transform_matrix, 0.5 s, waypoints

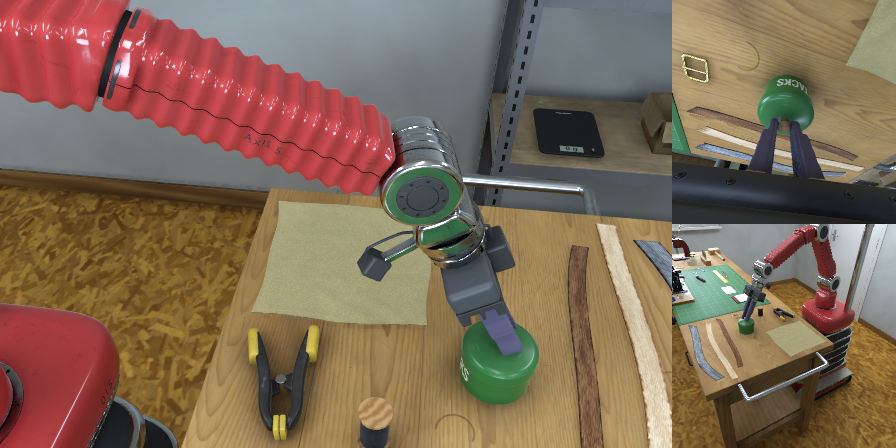R 713 119 84, 45 8 -89, -17 99 0, 20. Camera 585 -366 682, -11 73 -67, 99 14 -1
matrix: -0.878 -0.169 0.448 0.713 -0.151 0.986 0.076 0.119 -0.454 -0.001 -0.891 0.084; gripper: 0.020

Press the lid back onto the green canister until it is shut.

matrix: -0.878 -0.173 0.446 0.712 -0.155 0.985 0.077 0.118 -0.453 -0.001 -0.892 0.076; gripper: 0.040
